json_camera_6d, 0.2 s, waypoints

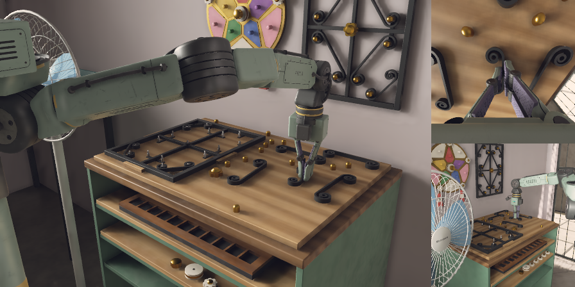R 226 70 1042, 2 93 36, 88 16 -44, 4. Base. Camera 477, -2 -93 -36
{"arm": {"position": [0.226, 0.070, 1.042], "rotation": [0.466, -0.328, 0.822, 0.885, 0.155, -0.439], "gripper": 0.004}, "base": [0.000, 0.000, 0.000]}

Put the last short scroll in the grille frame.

{"arm": {"position": [0.225, 0.060, 1.038], "rotation": [0.466, -0.328, 0.822, 0.885, 0.155, -0.439], "gripper": 0.000}, "base": [0.000, 0.000, 0.000]}
